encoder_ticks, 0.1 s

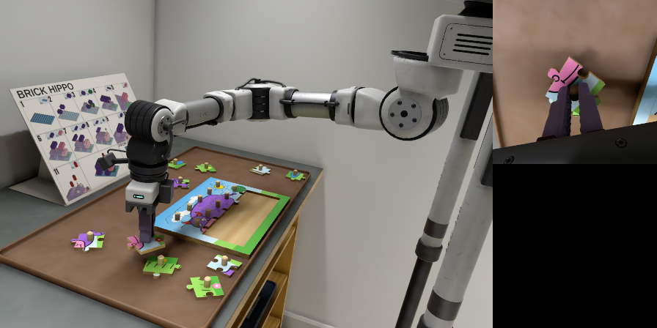R joints 18 81 -90 103 -99 93 66, 661 277 71, 1 -1 -100, 32 -95 1, 11. Torso joints 620. Base. Camera 273 839 482, 32 -88 -35, -92 -37 10
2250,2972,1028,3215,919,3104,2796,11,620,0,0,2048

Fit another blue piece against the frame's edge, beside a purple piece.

2350,2956,1021,3325,915,3121,3028,0,620,0,0,2048
